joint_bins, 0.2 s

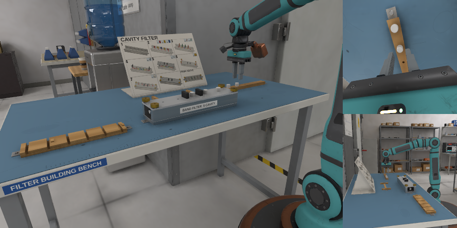R joints -8 -2 110 0 72 79, 621 81 64, 0 -1 -100, 94 34 0, 29. Camera -412 554 295, 93 -13 -36, -15 -99 -4

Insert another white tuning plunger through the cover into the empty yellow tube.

128 129 131 128 123 128 67
